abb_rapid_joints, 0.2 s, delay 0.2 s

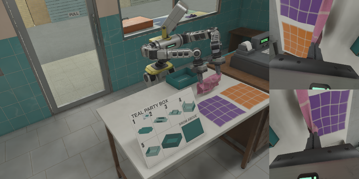R joints 107 22 -100 70 -86 81 -43, 588 -119 996, 27 1 -96, 96 2 27, 2. L joints 109 13 -104 66 98 -79 -38, 585 63 998, 28 0 -96, -96 0 -28, 2. Torso joints 348. Base. Camera 1422 -1055 1732, -76 37 -54, 50 86 -10
T_ROB_R: MoveAbsJ [106.7,22.4,-99.5,70.4,-85.7,81.4,-43.4], vmax, fine, tool0;
T_ROB_R: g_MoveTo 2.3;
T_ROB_L: MoveAbsJ [109.4,13.3,-104.2,66.0,98.5,-79.1,-38.3], vmax, fine, tool0;
T_ROB_L: g_MoveTo 2.1;
Set_torso [348.4];
Set_base [0.0,0.0,0.0];

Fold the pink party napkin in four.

T_ROB_R: MoveAbsJ [105.2,22.6,-100.1,71.0,-86.7,79.8,-42.8], vmax, fine, tool0;
T_ROB_R: g_MoveTo 1.6;
T_ROB_L: MoveAbsJ [108.7,13.3,-106.3,66.8,98.6,-76.7,-37.7], vmax, fine, tool0;
